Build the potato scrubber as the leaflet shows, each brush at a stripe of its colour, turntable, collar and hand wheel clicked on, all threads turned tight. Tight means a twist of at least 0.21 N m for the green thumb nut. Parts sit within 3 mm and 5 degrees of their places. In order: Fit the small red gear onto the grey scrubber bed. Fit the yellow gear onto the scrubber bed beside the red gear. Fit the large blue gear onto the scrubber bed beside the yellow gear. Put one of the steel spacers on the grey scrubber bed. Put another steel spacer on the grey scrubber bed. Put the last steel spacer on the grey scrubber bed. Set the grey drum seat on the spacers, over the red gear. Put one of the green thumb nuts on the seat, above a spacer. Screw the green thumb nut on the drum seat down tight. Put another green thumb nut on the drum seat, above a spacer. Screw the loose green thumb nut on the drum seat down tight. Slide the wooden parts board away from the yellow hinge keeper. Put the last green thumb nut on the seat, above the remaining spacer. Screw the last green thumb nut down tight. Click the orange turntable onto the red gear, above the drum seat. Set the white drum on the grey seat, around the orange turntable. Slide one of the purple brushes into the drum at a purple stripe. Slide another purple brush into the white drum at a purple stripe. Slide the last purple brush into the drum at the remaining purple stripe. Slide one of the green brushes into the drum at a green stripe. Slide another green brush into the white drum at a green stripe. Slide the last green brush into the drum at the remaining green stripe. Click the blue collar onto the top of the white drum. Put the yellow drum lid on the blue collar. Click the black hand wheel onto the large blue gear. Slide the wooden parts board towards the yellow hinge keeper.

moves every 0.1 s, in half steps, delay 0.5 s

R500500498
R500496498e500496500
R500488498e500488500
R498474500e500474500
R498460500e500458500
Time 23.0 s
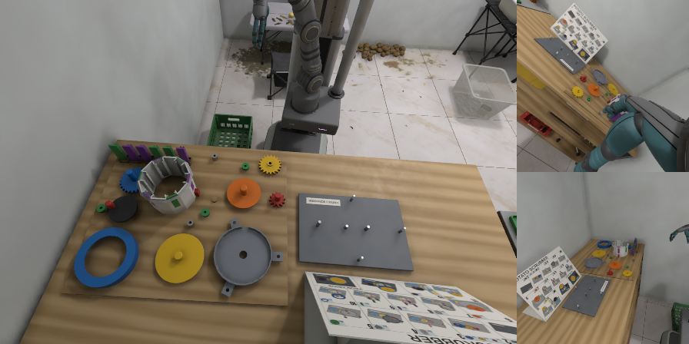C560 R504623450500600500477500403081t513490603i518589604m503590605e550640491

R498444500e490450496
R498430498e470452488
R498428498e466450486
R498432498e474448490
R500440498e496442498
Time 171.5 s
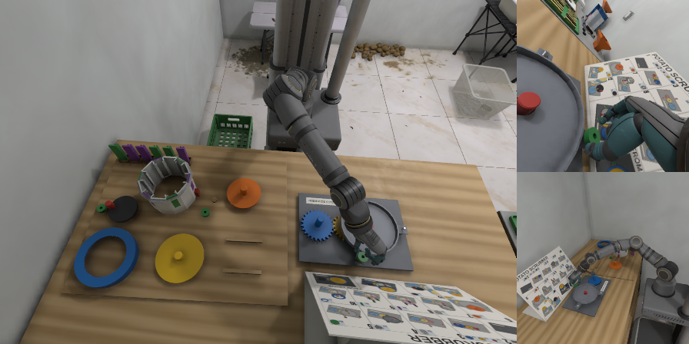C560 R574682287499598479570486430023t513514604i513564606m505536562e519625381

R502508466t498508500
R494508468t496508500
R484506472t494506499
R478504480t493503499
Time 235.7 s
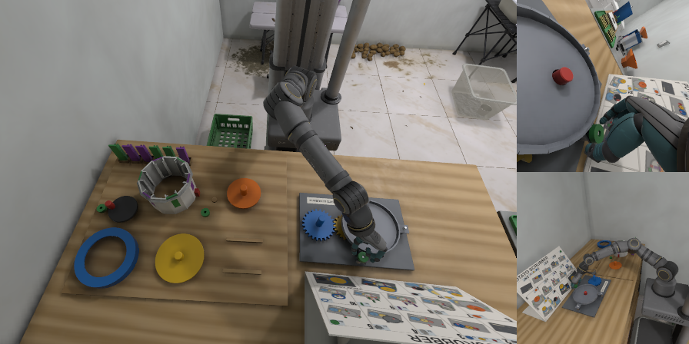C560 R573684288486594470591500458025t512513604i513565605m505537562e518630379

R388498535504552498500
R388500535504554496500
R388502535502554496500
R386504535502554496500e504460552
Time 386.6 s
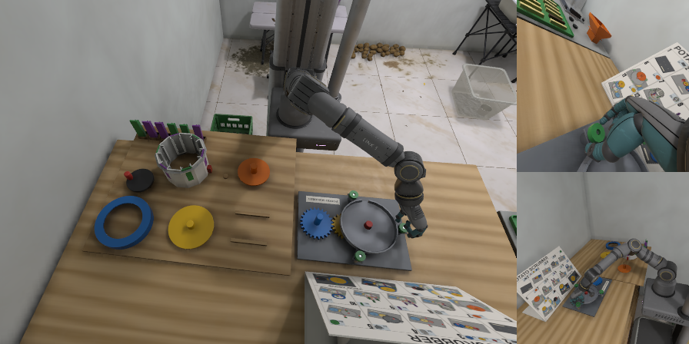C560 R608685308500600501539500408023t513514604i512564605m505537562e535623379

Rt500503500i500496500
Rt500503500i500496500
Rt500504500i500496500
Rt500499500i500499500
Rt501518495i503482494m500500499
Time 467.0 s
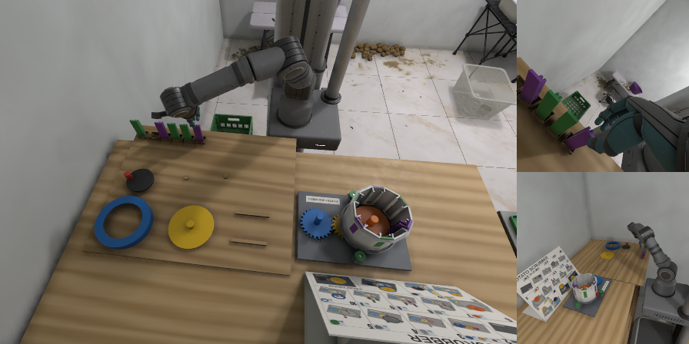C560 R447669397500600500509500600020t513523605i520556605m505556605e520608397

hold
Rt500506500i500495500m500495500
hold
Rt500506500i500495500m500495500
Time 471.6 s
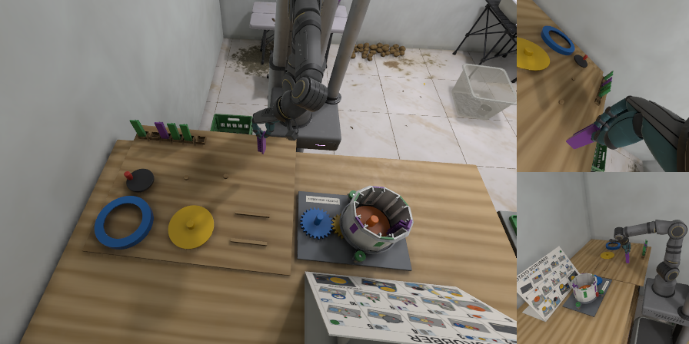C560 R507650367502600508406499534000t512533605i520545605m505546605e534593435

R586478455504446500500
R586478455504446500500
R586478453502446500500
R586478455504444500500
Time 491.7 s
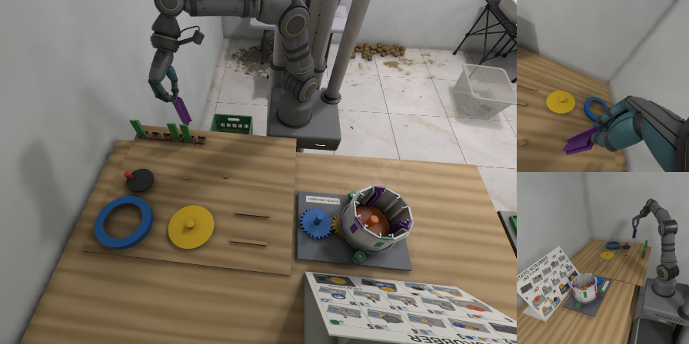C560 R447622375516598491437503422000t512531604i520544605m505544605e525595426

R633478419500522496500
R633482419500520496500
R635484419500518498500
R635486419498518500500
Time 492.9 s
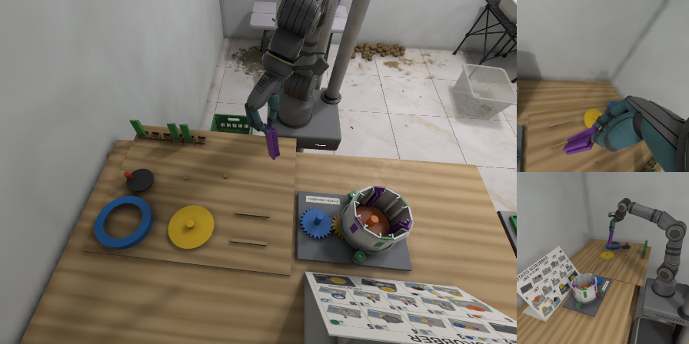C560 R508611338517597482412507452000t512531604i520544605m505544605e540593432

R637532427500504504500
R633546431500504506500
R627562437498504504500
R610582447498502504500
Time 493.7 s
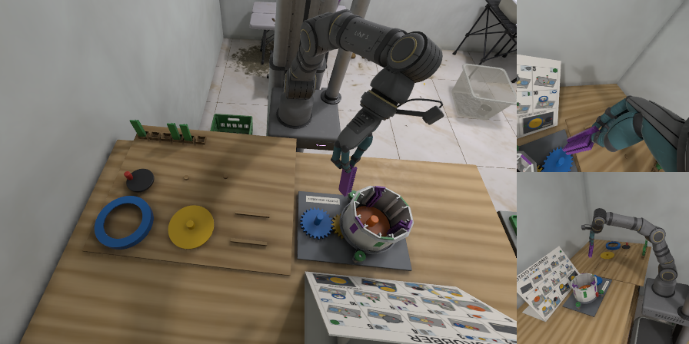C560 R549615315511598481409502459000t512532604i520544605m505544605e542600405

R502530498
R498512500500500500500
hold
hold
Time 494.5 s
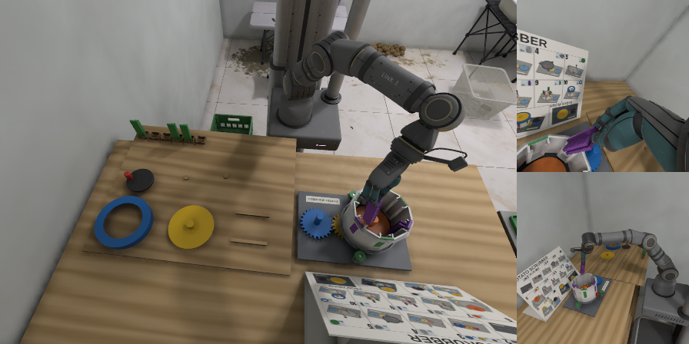C560 R567636307508598481408500460000t512532604i520544605m505544605e549605397

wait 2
R496500500502498500500
R496502502506494500500
R496506502508494500500
R496510502506494500500
R494512500
R492510500
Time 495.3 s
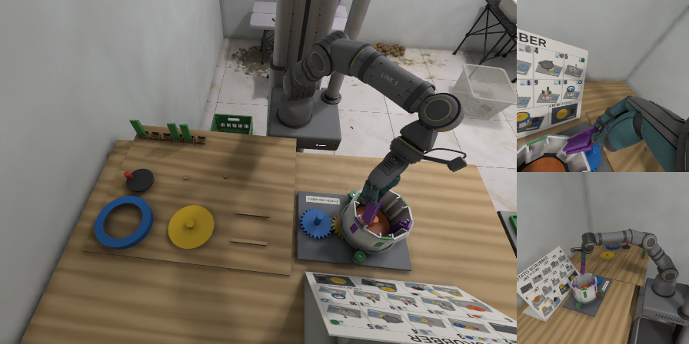C560 R567636307508598481408500460000t512532604i520544605m505544605e549605397

R490506502
R486504502
R486502502
R486504502
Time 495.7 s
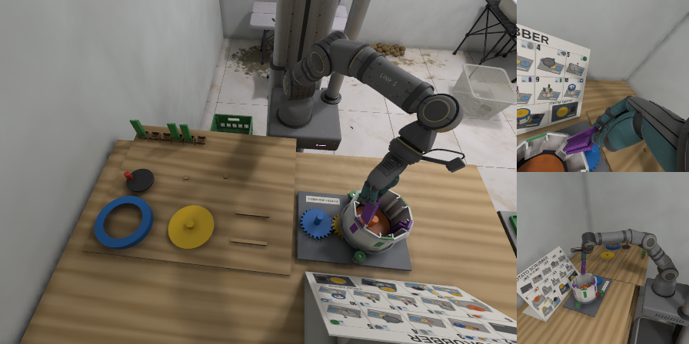C560 R566637308509598484409501458000t512532604i520544605m505544605e548605397

R490504502
R494508500502500500500
R498508496506502502500
R502508490510502504500
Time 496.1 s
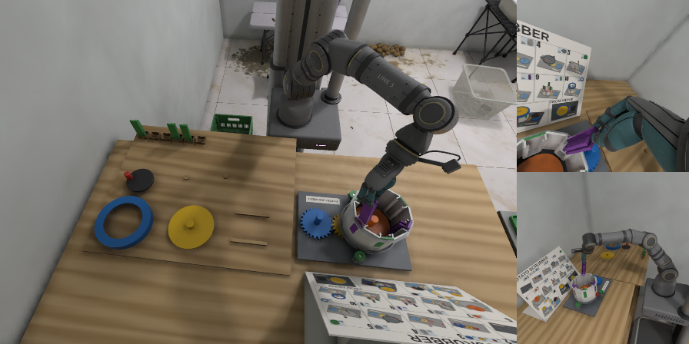C560 R565638308509598484410501457000t512532604i520544605m505544605e548604398

R504508488512502506500
R506508486512502506500
R506508488514502506500
R508508488514504506500t501516494i498491496m499490494
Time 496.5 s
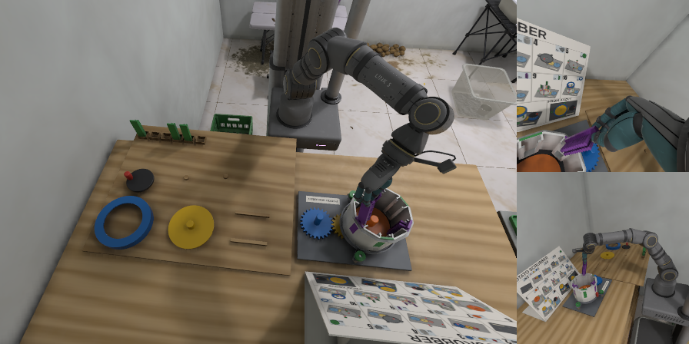C560 R564639308509598485410502457000t512532604i520544605m505544606e547604398

R508508488514502508500
R508508488512502508500
R506506486512502506500
R506506486512502506500
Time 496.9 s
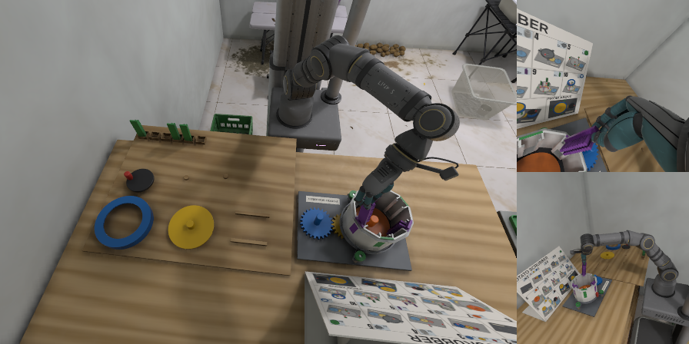C560 R564640307507599490409502458000t512532604i520544605m505544606e549607394

R504506490510502504500
R504506496508502504500
hold
hold
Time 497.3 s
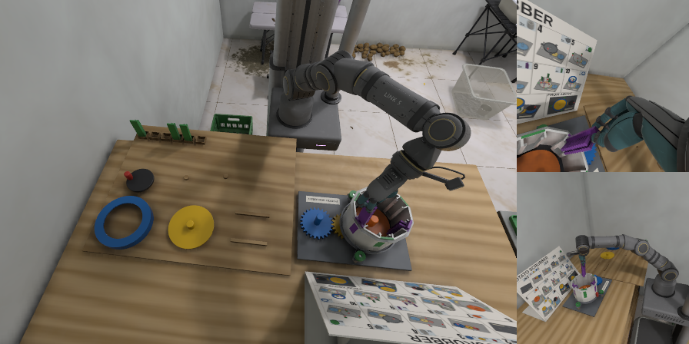C560 R566642305503600498408501460000t512531604i520544605m502544605e554616387

R498500500
hold
hold
hold
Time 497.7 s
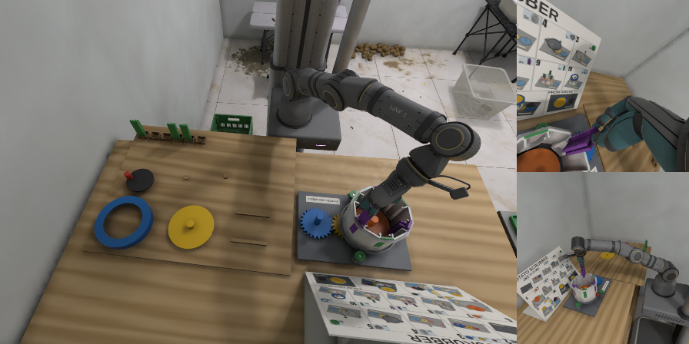C560 R567643304501600502408501461000t511531604i520544605m502543605e559623382

hold
R498516500
R498536500
R496556500
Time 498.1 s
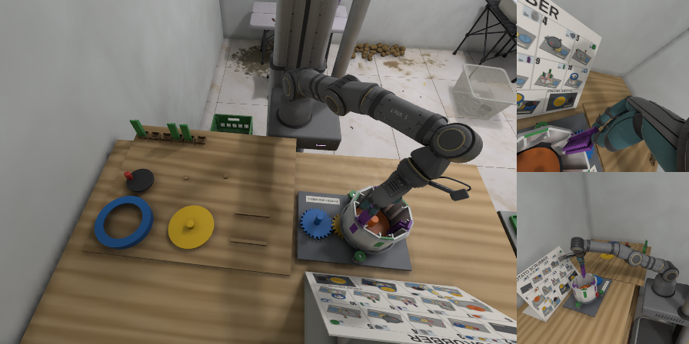C560 R567643304500600503408501461000t511531604i520544605m502543605e560626381

R498568500
R496568500
R498562502
R498542502
R498524502
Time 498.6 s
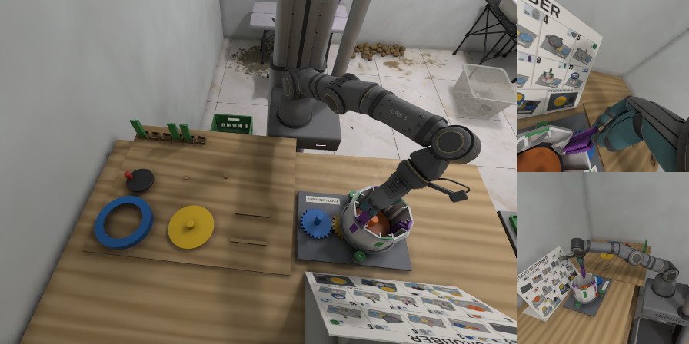C560 R567645304500600503408501461000t511531604i520544605m502543605e559624382

hold
hold
Rt501517493i497490496m502490495
hold
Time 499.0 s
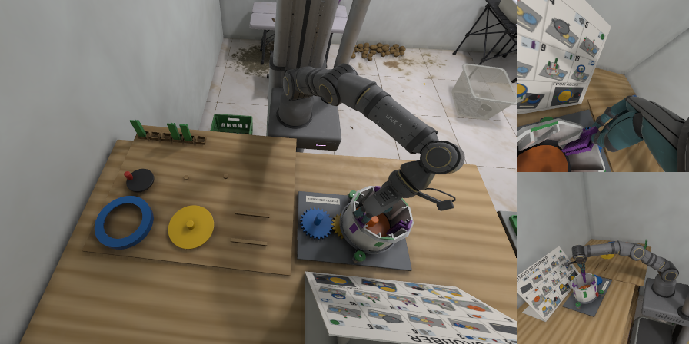C560 R567655304500600503408501461000t511531604i520544605m502543605e555619384

Rt500513495i498493497m502492496
Rt500505499i500498499m500498499
Rt500499500i501501500m499500500
Rt500499500i501502500m497502500
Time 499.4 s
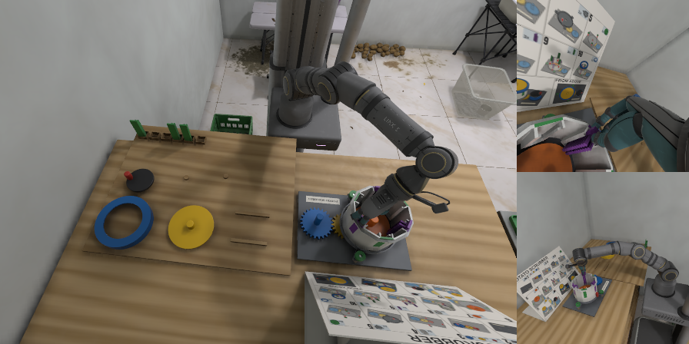C560 R567658304500600503408501461000t511531604i520544605m502543605e554618385

Rt500499500i500502500m498502500
Rt500498500i500503500m498503500
Rt500495500i500507500m499506500
Rt501495500i500507500m501507500
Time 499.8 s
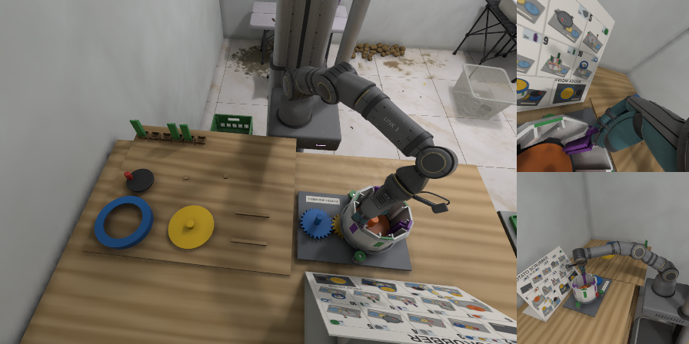C560 R567658304500600503408501461002t511530605i520544605m504544605e554618385

Rt501498500
Rm503503500
Rm502502500
Ri500501500m502501500
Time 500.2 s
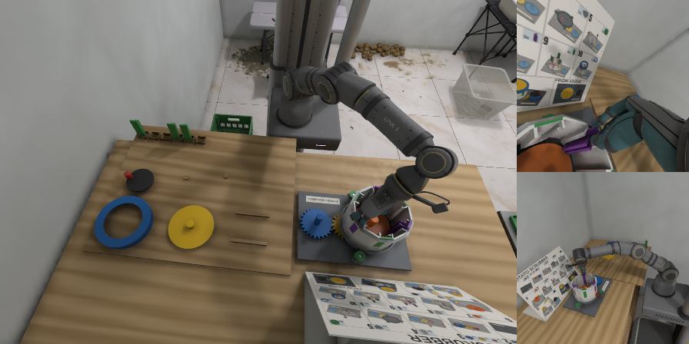C560 R567658304500600503408501461005t511528605i520546605m502546605e554618385

hold
hold
R492476504t501498500i500502500m501502500
R480454510500496498500
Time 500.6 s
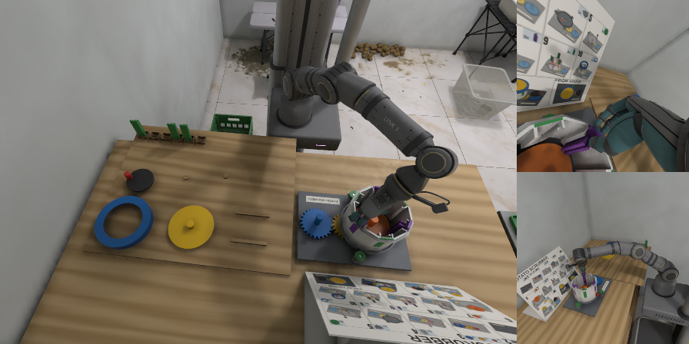C560 R567658304500600503408501461016t512525605i520553605m504553605e554618385

R450446530500490498500
R416458555500482500500t500499500m500501500e427408583
R389476575498476500500e415394617
R375490587498472500500
R371500591498472500500
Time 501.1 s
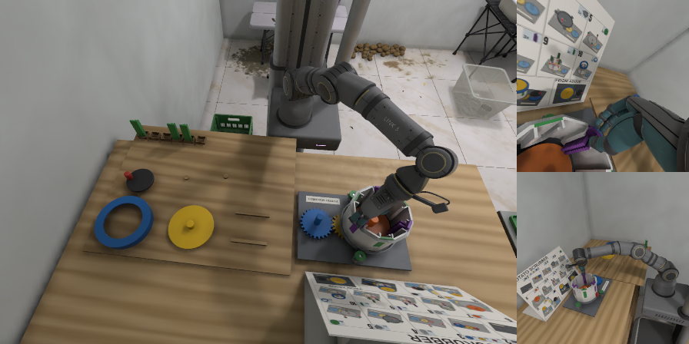C560 R567657304500600503408501461017t512524605i520554605m505554605e554617385

R371508593500472500500
R369512591500472500500
R369512591502472500500
R369514589500472500500
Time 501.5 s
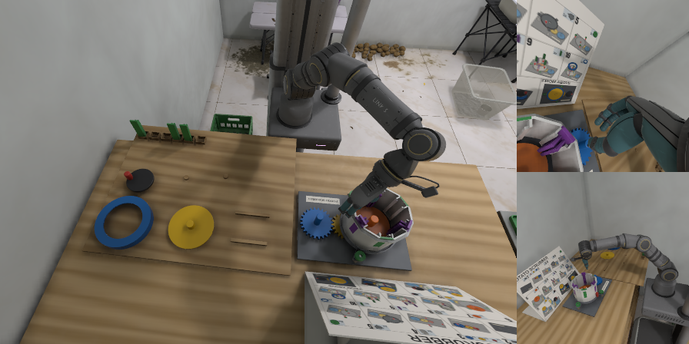C560 R557651310500600503411501455020t513523605i520555605m506556605e546607394

R371514589500472500500
R371514587500472500500
R371514587500472500500
R369514587500472500500
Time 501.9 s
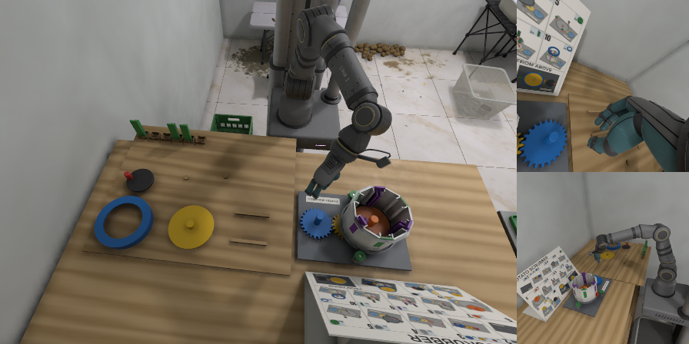C560 R538651323500600502419501441020t513523605i520555605m505556605e539596416

R369514587500472500500
R371516587500472502500
R371516587500472502500
R371518587500472502500
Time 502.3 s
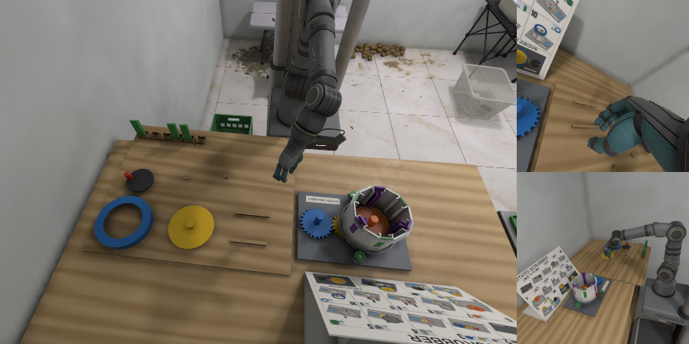C560 R516654338500600501430501429020t513523605i520555605m505556605e543593436

R369518587500472500500
R369518587500472500500
R369518587500472502500
R369520587500472502500
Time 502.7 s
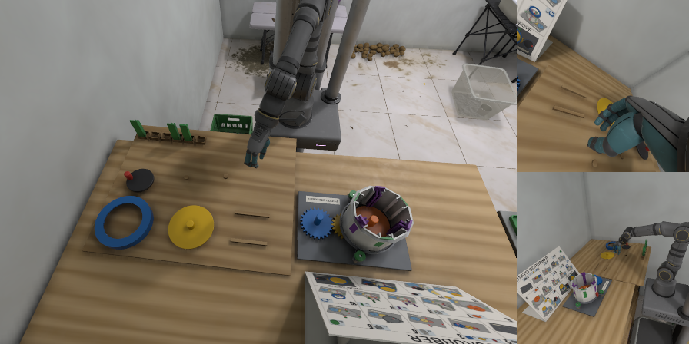C560 R498655350500600501440501420020t513523605i520555605m505556605e543594442

R369520587500470502500
R369520587500470500500
R369516587498470502500
R369514585498472504500
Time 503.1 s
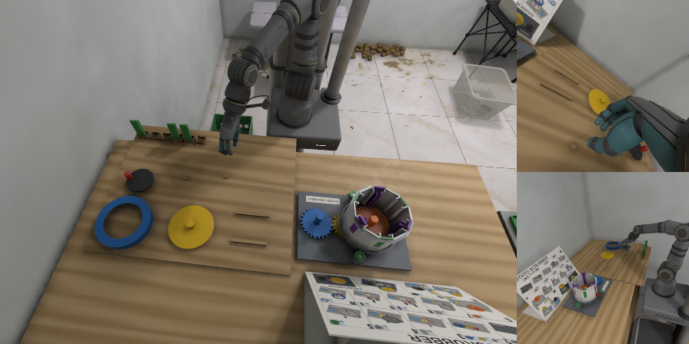C560 R476658365501600501454501411020t513523605i520555605m505556605e537594444

R369516583498472504500
R373522581498472502500
R381526579498472500500
R401528567498476500500
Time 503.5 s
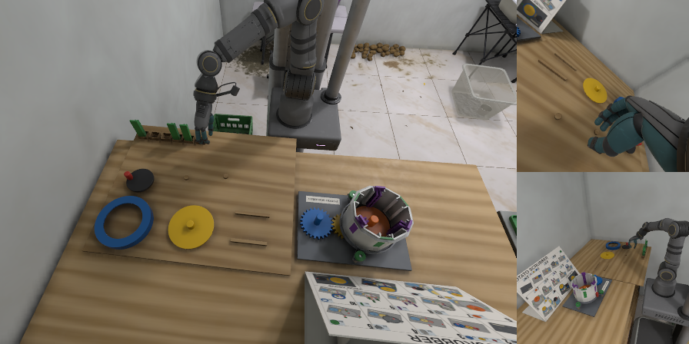C560 R457662379502600501467502405020t513523605i520555605m505556605e530594428

R424526555498482500500
R454518534
R476510518
hold
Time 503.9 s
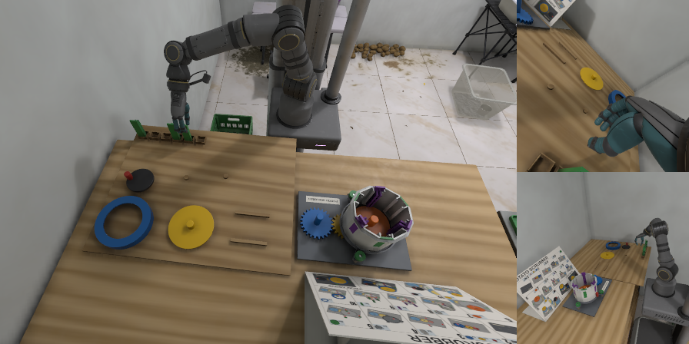C560 R439663390500600501480501402020t513523605i520555605m505556605e518600413

hold
hold
hold
hold
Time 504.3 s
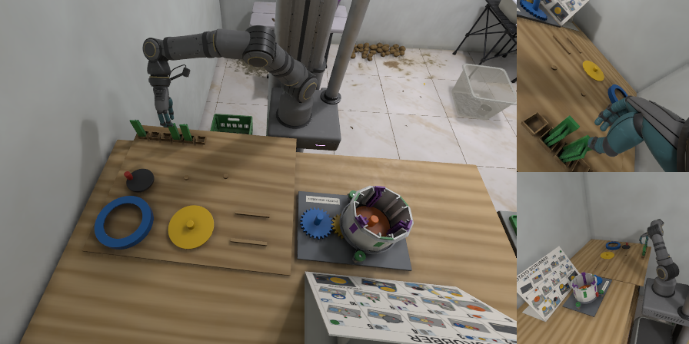C560 R426667399501600499491500400020t513523605i520555605m505556605e501610412

hold
R502498496
hold
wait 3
R500510500502506500500
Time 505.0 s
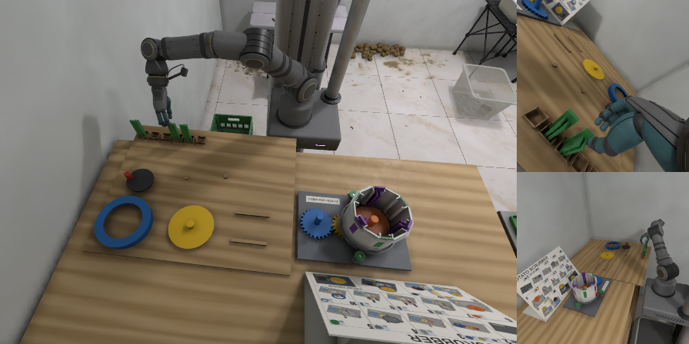C560 R425668400500600499491499400020t513523605i520555605m505556605e500611412

R500522500502512502500
R500532500
R502534500
R502526500500504500500
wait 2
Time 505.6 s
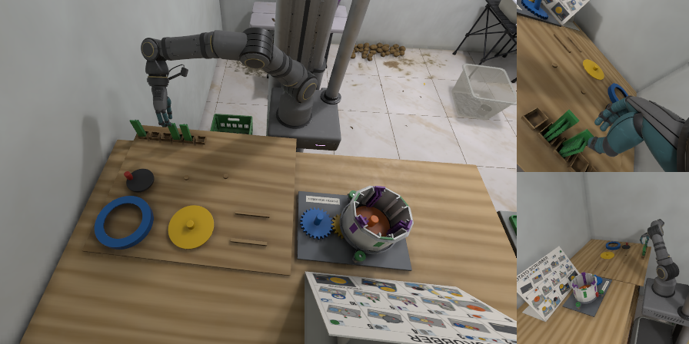C560 R425668400500600500490500400020t513523605i520555605m505556605e500611412

hold
hold
Rt500504500i500498500m500497500
Rt500506500i500496500m500495500
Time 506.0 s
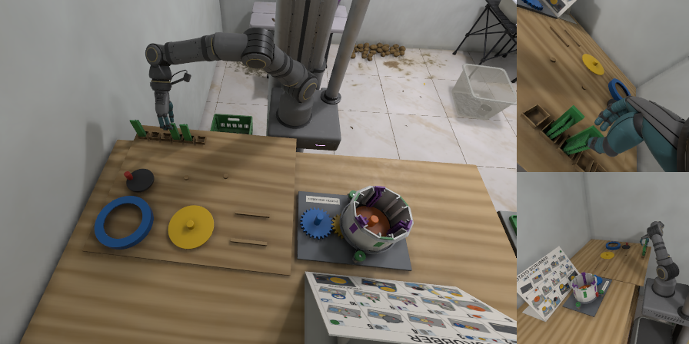C560 R425673400500600500486500401020t513523605i520555605m505556605e501611411

Ri500496500m500495500
R500500498t500501500i500496500m500494500
Ri500496500m500499499
Rt500499499i500495500m500500499
Ri500495500
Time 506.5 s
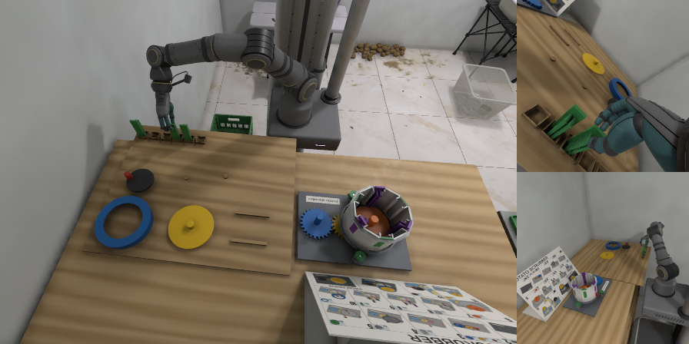C560 R425674400500600500485500401018t513524605i520555605m505555605e501611411

Rt500505499i499499500m500498500
Rt501513497i499497498m500495498
Rt502519494i498494497m499492497
Rt502520493i498492496m499492496
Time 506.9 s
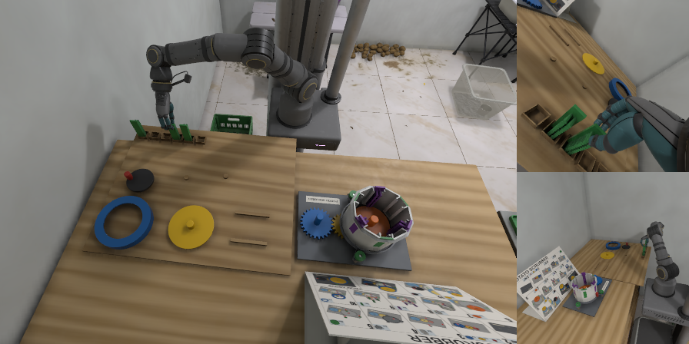C560 R425674400500600500485500401013t513525605i520551605m506550606e501611411

Rt502520493
Ri499492497
hold
Ri499493498m500492497
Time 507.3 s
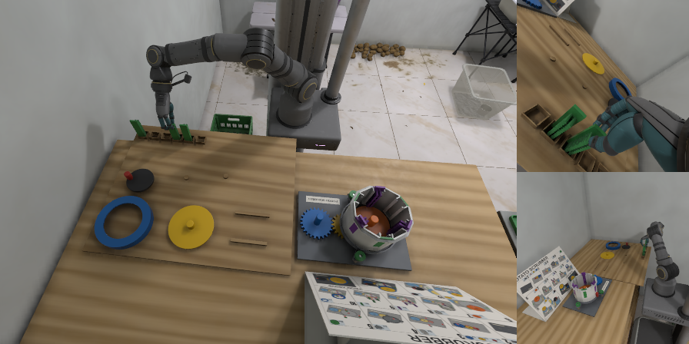C560 R425674400500600500485500401011t512526605i520549605m506550605e501611411

hold
hold
R496474498
R494448494496498500500
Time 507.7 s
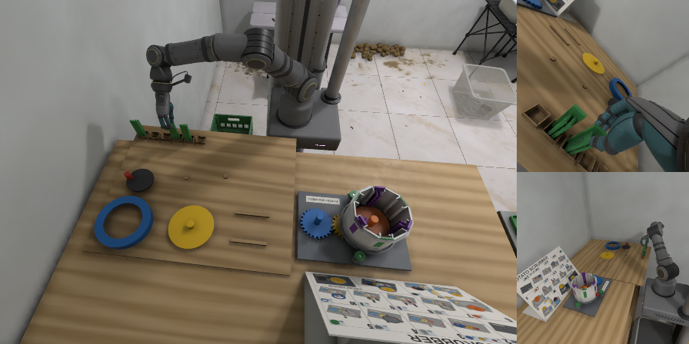C560 R425674400500600500485500401010t511526605i519548605m505550605e501611411

R492420474486498502500
R498406450474498504500e510486510
R519404428462498504500i499494498m499494498e530472510
R545410414456498504500t502511496i499492497m499493497e552460512
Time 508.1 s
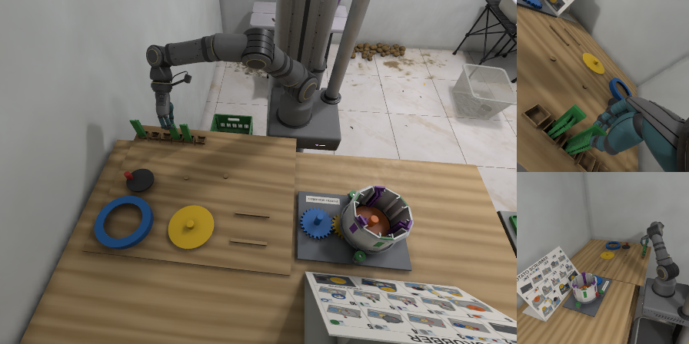C560 R425673400500600500485500401010t511526605i520548605m506550605e501611411

R571418409454496506500e574448519
R587426407454496506500
R597432407458496504500t501512496
R603436409462496502500
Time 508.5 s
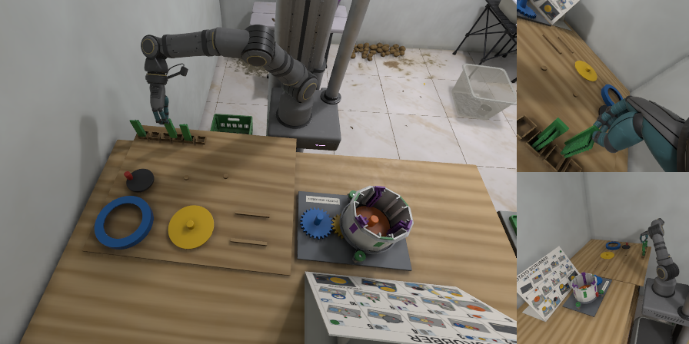C560 R424663396499600493486493401001t512534603i519547605m506547604e501610413

R607442411466496502500
R609444413470494502500
R611446413474494500500
R613448413480494500500
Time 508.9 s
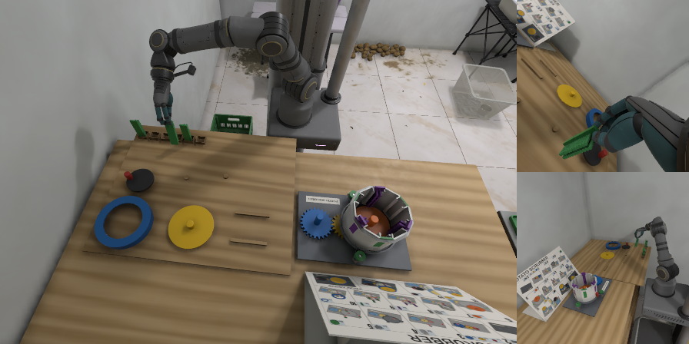C560 R436648379496594467489467406000t512533603i520546605m505547605e515601417

R615450415484496498500
R617452415488496498500
R619454417492496498500
R619456417496496498500
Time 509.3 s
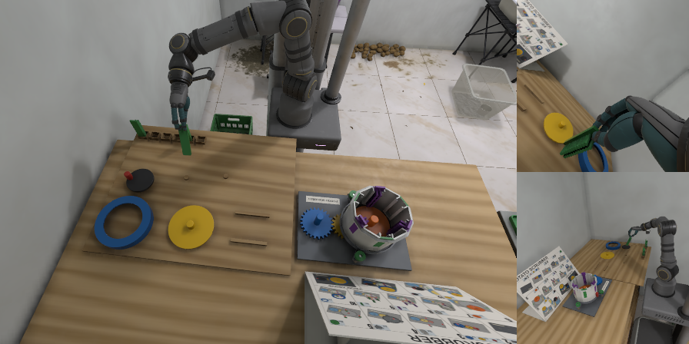C560 R452639366495587451491451413000t512533603i520546605m505547605e528595427

R621456417500496496500
R621456417504496496500
R623460417508496494500
R623460417510498494500
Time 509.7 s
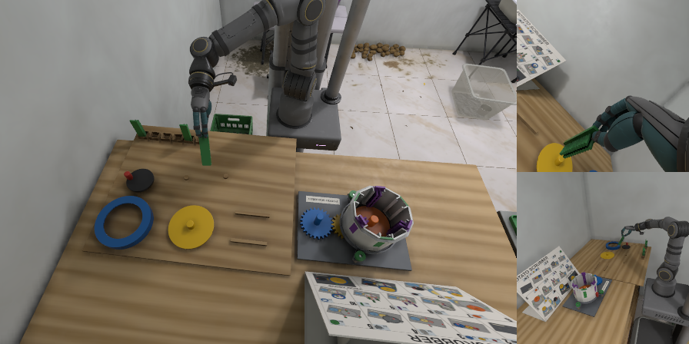C560 R467633354497584445492445417000t512533603i520546605m505547605e534593437

R625464419514498492500
R627464419516498492500
R627468421520498492500
R629470421522498490500
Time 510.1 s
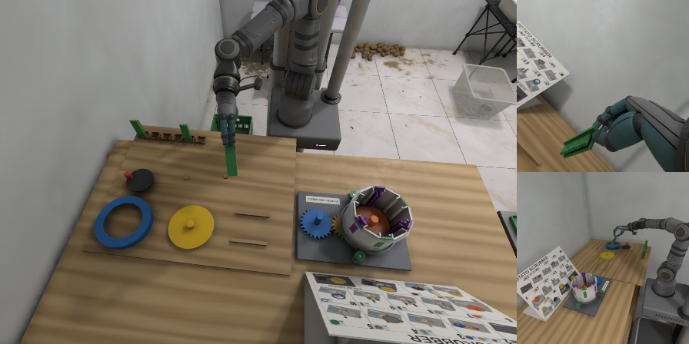C560 R488626340500584446493446416000t512533603i520546605m505547605e539594445

R629474421524498490500
R629476423526500488500
R631482423526500488500
R631486425528500488500
